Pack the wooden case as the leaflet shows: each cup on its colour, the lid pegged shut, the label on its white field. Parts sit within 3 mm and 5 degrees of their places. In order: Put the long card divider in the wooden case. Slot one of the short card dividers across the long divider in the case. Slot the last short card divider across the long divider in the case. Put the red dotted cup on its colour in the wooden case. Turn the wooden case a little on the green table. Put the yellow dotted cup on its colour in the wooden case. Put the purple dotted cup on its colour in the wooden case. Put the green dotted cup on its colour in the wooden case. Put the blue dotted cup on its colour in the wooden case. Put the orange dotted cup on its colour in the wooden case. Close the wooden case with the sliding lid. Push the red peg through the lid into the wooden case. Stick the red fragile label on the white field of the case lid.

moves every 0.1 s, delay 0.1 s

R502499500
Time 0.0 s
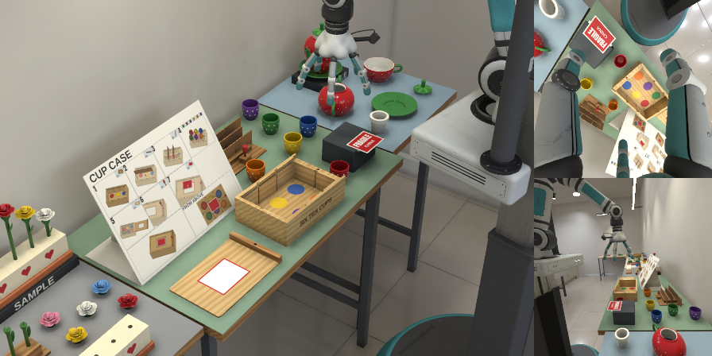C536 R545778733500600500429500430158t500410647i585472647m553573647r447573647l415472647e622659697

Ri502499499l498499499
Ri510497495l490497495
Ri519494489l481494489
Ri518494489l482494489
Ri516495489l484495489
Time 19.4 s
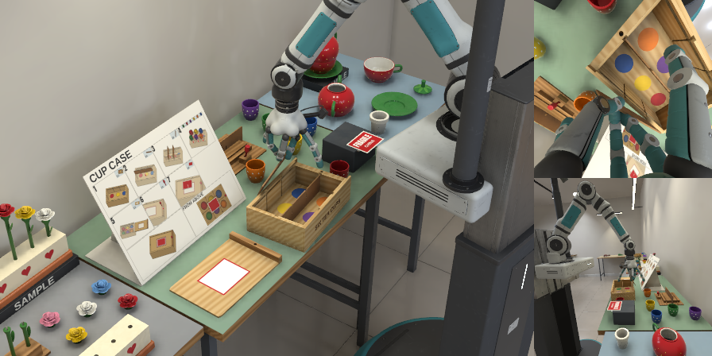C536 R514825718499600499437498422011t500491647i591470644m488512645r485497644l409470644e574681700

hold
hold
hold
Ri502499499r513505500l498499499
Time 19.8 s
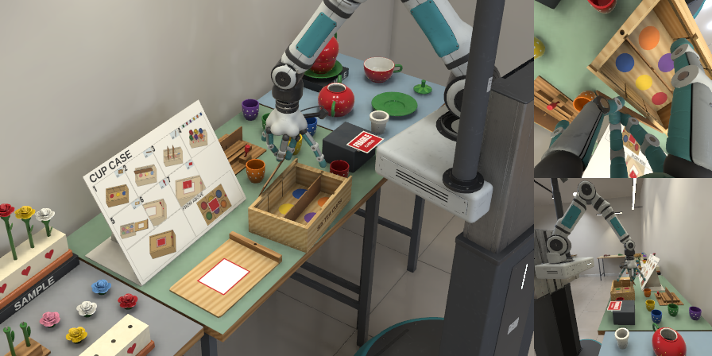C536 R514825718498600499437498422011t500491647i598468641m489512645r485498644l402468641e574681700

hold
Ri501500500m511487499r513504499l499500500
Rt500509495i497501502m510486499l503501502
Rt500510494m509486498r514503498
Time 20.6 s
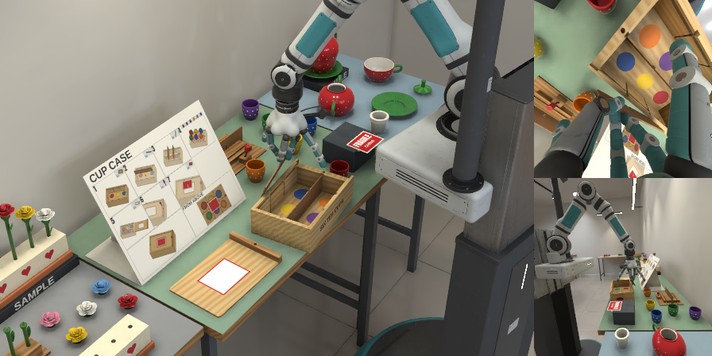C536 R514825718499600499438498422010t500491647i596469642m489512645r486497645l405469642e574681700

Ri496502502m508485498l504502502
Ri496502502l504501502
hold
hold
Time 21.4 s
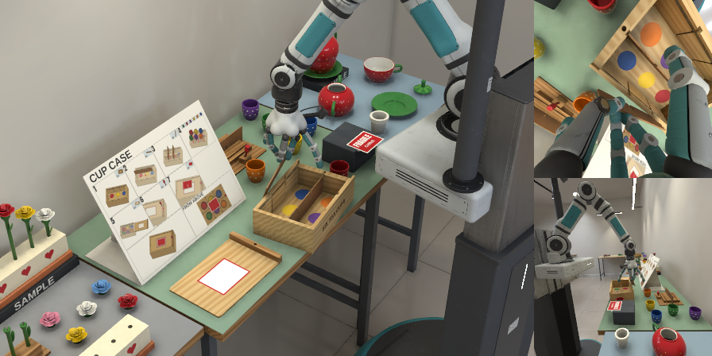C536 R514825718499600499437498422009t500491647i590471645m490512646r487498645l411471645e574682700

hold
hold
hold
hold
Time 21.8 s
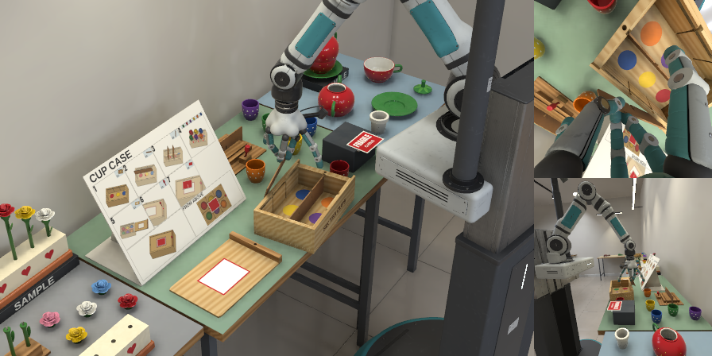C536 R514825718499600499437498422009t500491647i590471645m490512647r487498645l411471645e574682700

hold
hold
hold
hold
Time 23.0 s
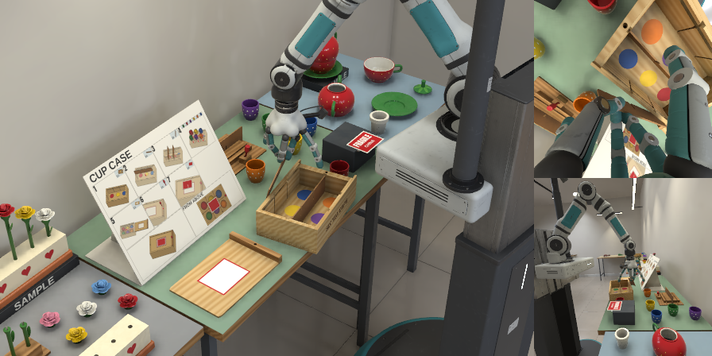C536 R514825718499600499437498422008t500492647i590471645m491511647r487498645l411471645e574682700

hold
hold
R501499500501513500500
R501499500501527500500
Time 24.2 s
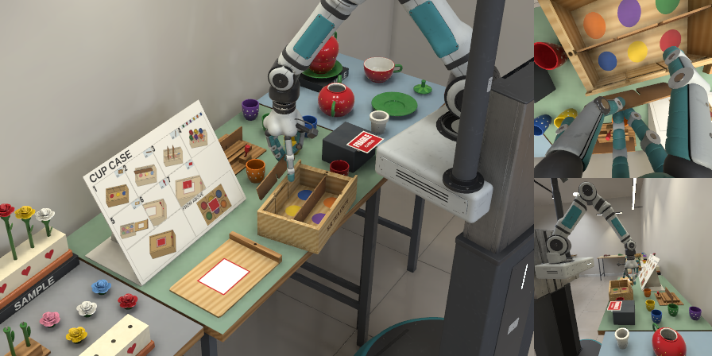C536 R513825719500600502402499518002t500492647i589471645m499508649r489501646l411471645e573682699

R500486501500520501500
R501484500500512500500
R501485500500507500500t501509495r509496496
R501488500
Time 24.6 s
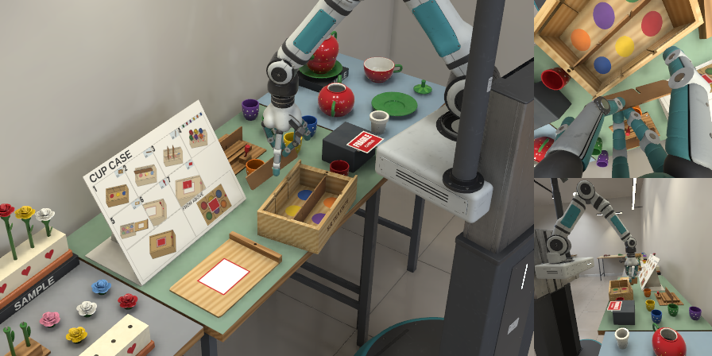C536 R512820719500600502412499548002t500492647i589471645m500508649r489502646l411471645e576680698

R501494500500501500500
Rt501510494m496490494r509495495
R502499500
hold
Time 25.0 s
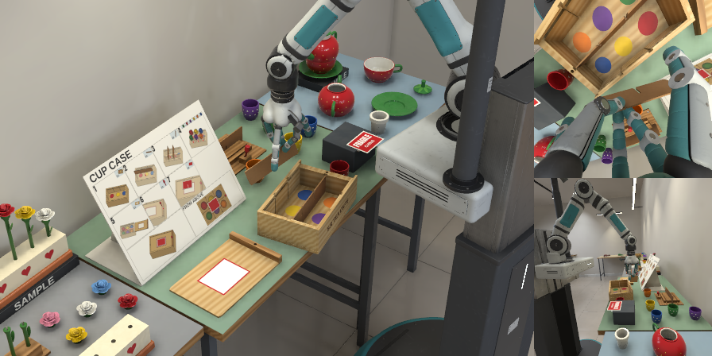C536 R512818719500600502414499551002t500492647i589471645m500507649r489501646l411471645e577679698

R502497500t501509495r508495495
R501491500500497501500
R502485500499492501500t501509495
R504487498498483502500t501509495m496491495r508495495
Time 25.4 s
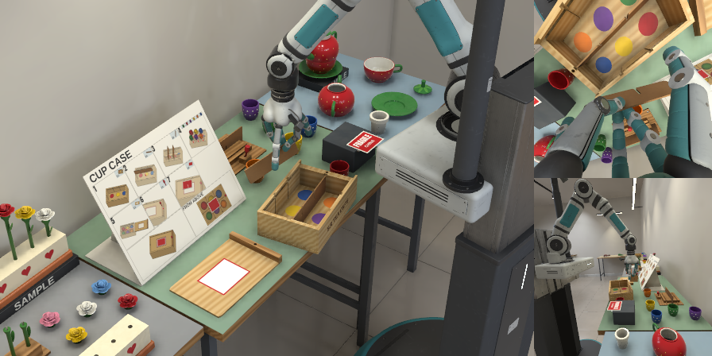C536 R512816719499600502413499549002t500491647i589471645m499507649r489501646l411471645e578678698

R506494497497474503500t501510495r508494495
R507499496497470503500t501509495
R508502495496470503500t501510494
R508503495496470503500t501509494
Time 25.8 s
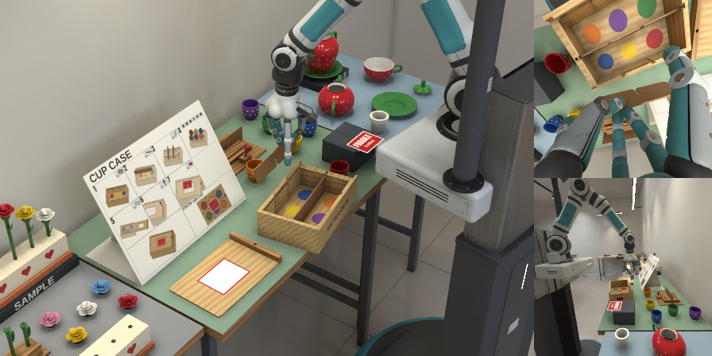C536 R514813718496600498402497518003t500491648i589471645m499508649r488501646l411471645e582676697

R507504496496470502500t501509494
R506504496495470501500t501509495
R506504496495470501500t501509495m496492496
R507504496495470501500t501509495
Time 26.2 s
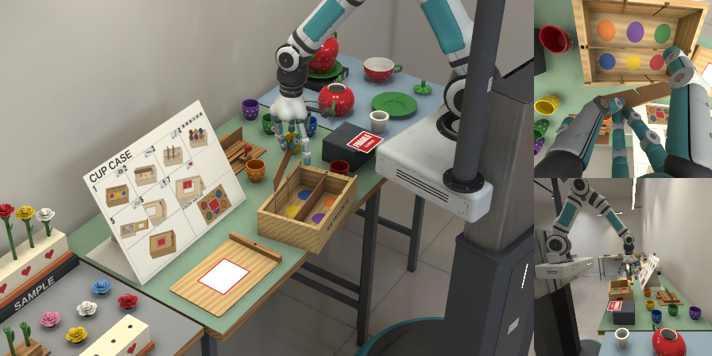C536 R516815716496599489403494475003t500491647i589471645m499508649r488501646l411471645e582677699

R507504496495470500500t501510495r508494494
R506504496496470499500t502510495
R506505496496470499500t502510494
R506505496496469498500t502509494
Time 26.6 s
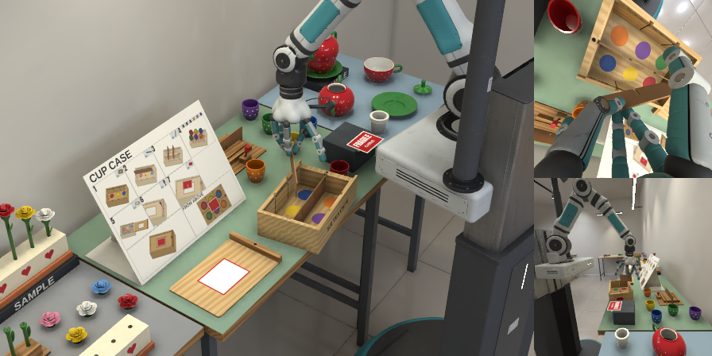C536 R518817714503598482423491436003t500491647i589471645m499508649r488501646l411471645e579679701

R506505496496469498500t502509495
R505504495496470497500t502509495
R506504495496470497500t502509495
R506504495497470497500t502509495m497493496
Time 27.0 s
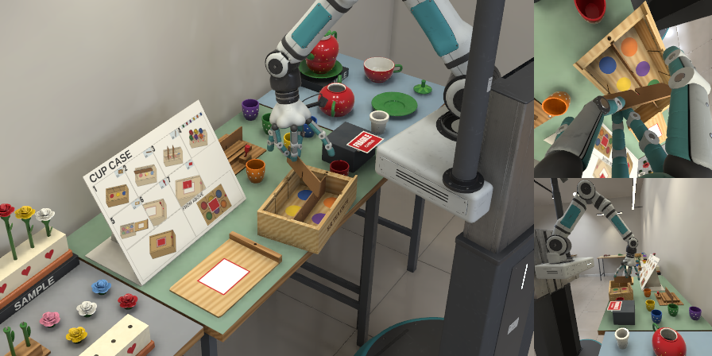C536 R521820712515597480459488410003t500491647i589471645m498508649r488501645l411471645e574682702

R506505496498472497500t502509495
R504506497498479497500t502509495
R503507498499487498500t502509495
R502504499500494499500t502509495
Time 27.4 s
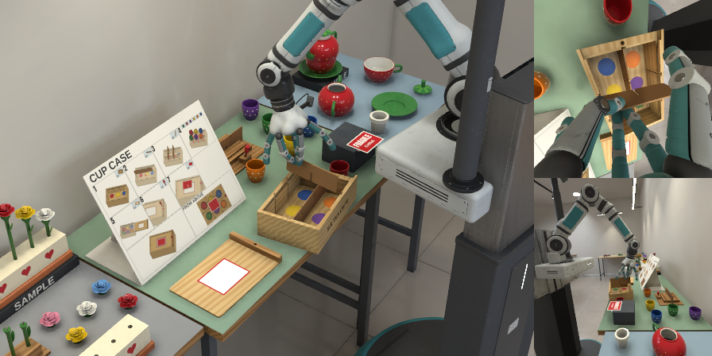C536 R523822710527595484496485401003t500491647i589471645m498508649r488501645l411471645e570685700

R502501500500498500500t502509495
R502499500t502509495
Rt502509495
R501499499500500500500t502509495
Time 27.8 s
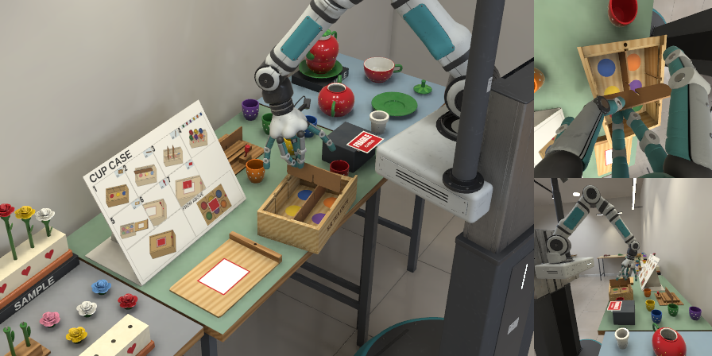C536 R523823710529595486501485401003t500491647i589471645m498508649r488501645l411471645e568686700

R501501499500497499500t502509495
R501503499499494498500t502509495
R501504499499494498500t502509495
R502503499499496498500t502509495
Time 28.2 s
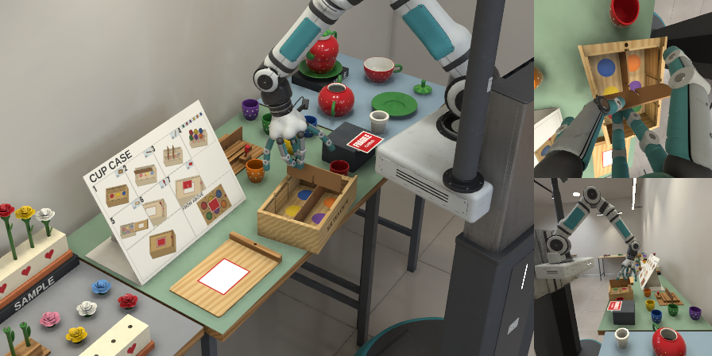C536 R523824710531594486505484401003t500491647i589471645m498508649r488501645l411471645e567687700

Rt502509495
Rt502509495
Rt502509495m497494496
Rt502509495
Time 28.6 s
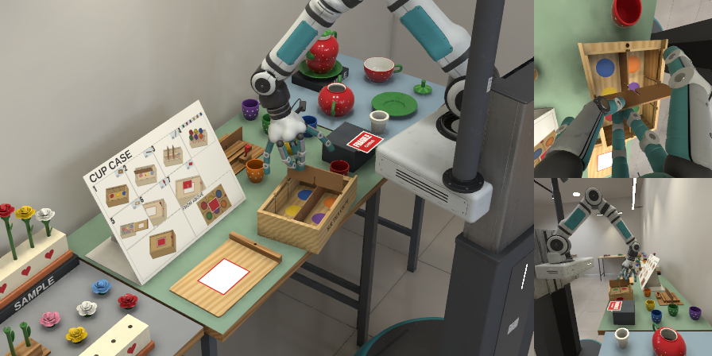C536 R523825710533594487508483402003t500491647i589471645m498508649r488501645l411471645e566688700

R501500500t502509495
R501501500t502509495
R501502501t502509495
R501502501t502509495
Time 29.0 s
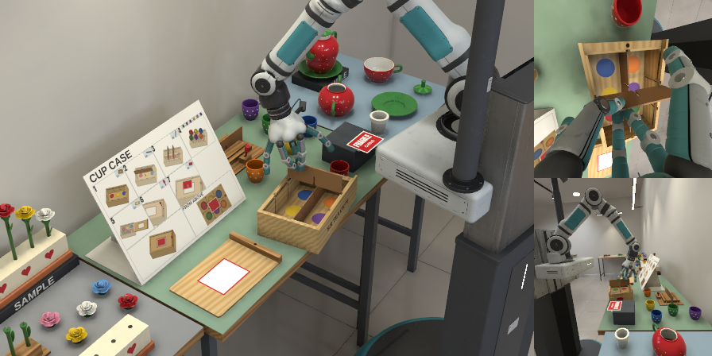C536 R523825710533594487508483402003t500491647i589471645m498508649r488500645l411471645e565688700

R501502500t502509495
R502503500t502509495
R502505500t502509495
R502506500t502509495
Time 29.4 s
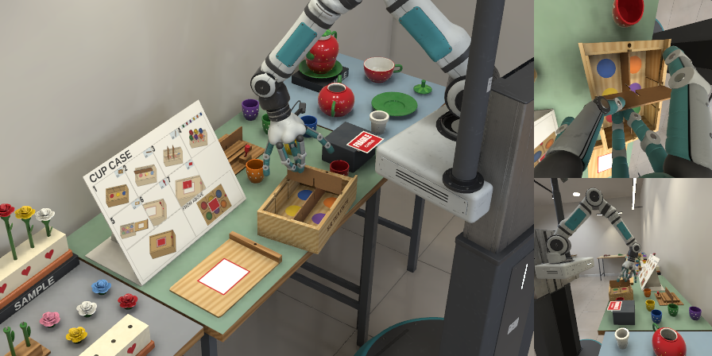C536 R523827710533594487508483402003t500491647i589471645m498508649r488500645l411471645e565689701

R501507500t502509495
R501508500t502509495
R501508500t502509495m498494497
Rt502509495
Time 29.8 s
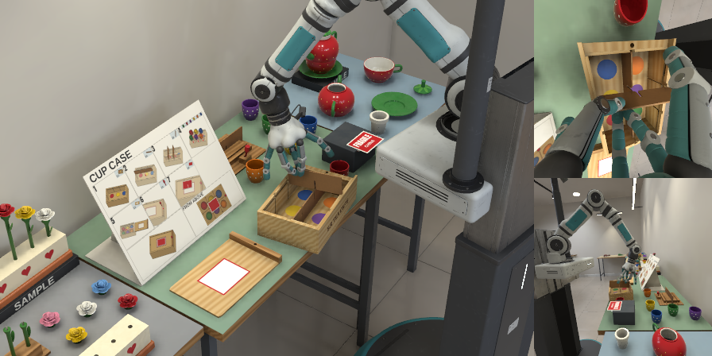C536 R523830710533593487508483402003t500492647i589471645m498508648r488501645l411471645e563691701

Rt502509495
R502499500t502509495
Rt502509495
Rt502509495
R501496500t502509495
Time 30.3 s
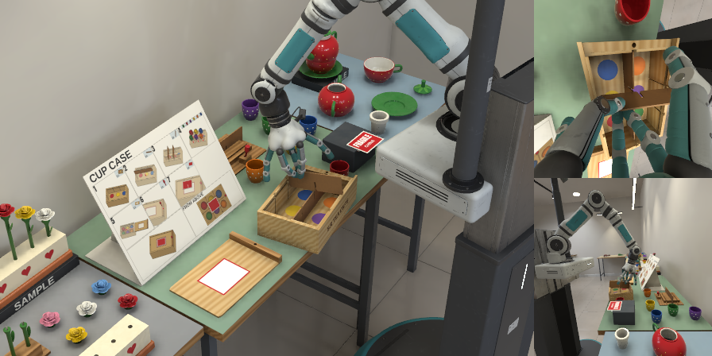C536 R523831710533593487508483402003t500492647i589471645m498508648r488501645l411471645e562691701

R501492500t502509495
R502488500t502509495
R502487500501499501500t502509495
R502487500502498504500t502509495
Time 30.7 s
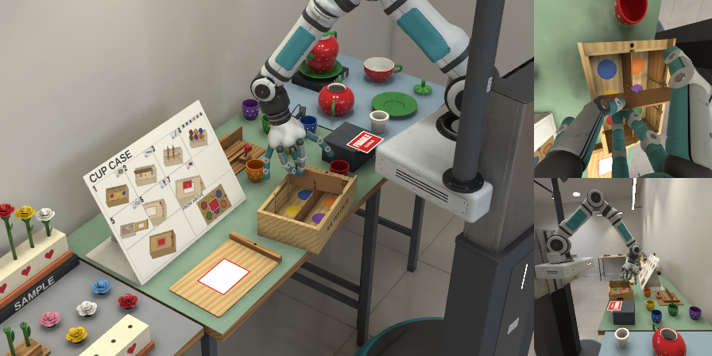C536 R523829710533593487508483402003t500492647i589471645m498508649r488501645l411471645e563690701

R502489499503497507500t502509495
R502494499504497508500t502509495
R502498499504497508500t502509495
R501500500503498505500t502509495
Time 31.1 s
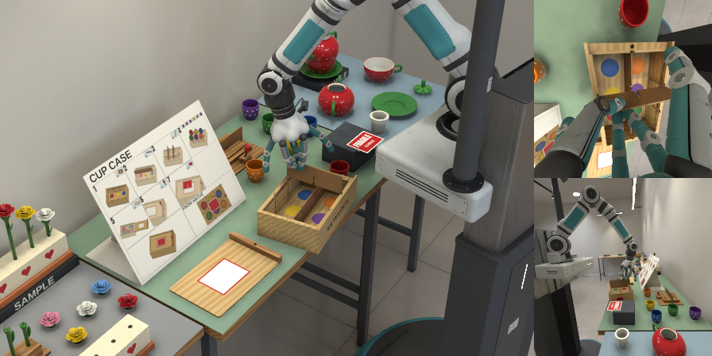C536 R523825710525596492513488402003t500492647i589471645m498508649r488501645l411471645e569685698

Rt502509495
Rt502509495
Rt502509495
Rt502509495
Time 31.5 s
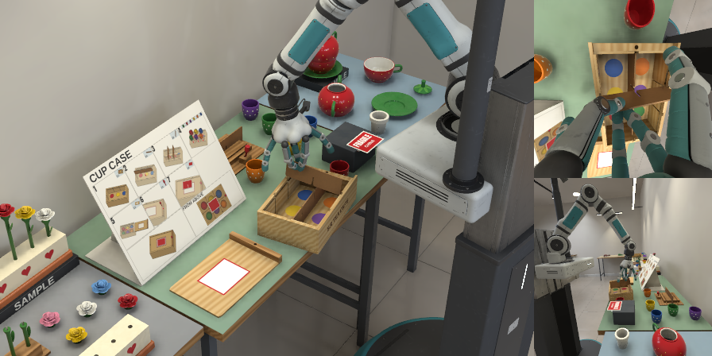C536 R523825710521598495515491402003t500492647i589471645m498508649r488501645l411471645e570683698

R501498500498500497500t502509495
R501498500497501494500t502509495m499494497
R501500500497501494500t502509495
R502502500498500496500t502509495
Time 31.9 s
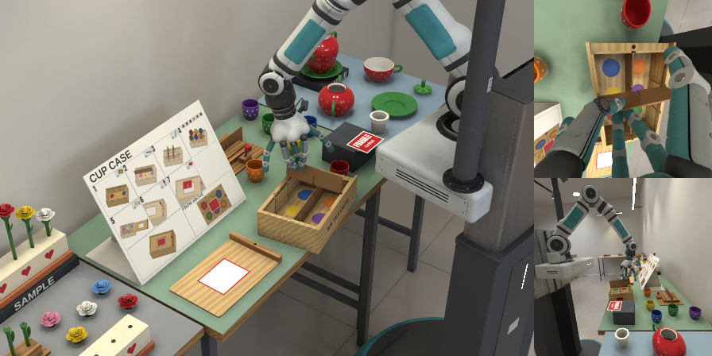C536 R523825710527596492514488402003t500492647i589471645m498508649r488501645l411471645e569685698

Rt502509495
Rt502509495
Rt502509495
Rt502509495
Rt502509495
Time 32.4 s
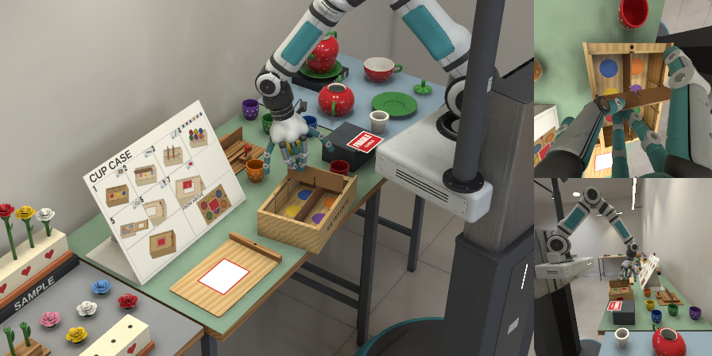C536 R524826710529595491514486402003t500492647i589471645m498509648r488501645l411471645e567686699

R501500500t502509495
R500501500t502509495
R500501500t502509495r509494494
R501502500t502509495
R502503500t502509495
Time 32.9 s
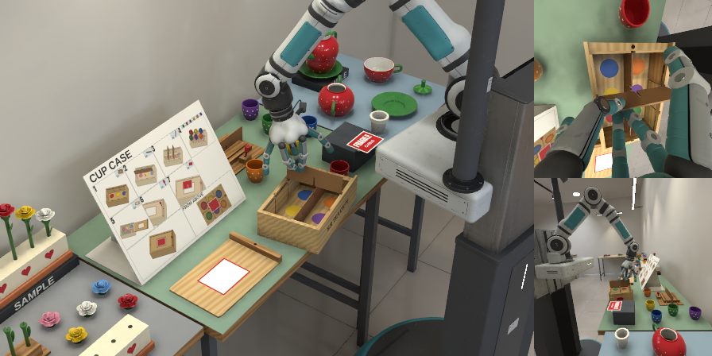C536 R523826710529595491514486402003t500492647i589471645m498509648r488501645l411471645e567687699

R502504500t502509496m499493498
R501505501t502508496
R501507501t502508495
R501508500t502508495
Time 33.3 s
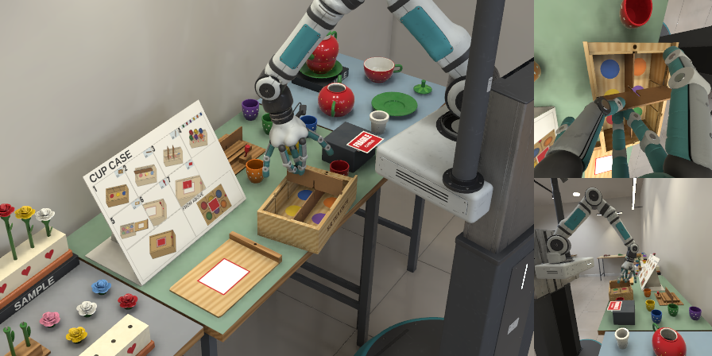C536 R523829710529595491514486402003t500492647i589471645m498509649r489501645l411471645e565688699

R501507500t502508495m499493497
R501504500t502509495
R502501500t502508495
Rt502508496
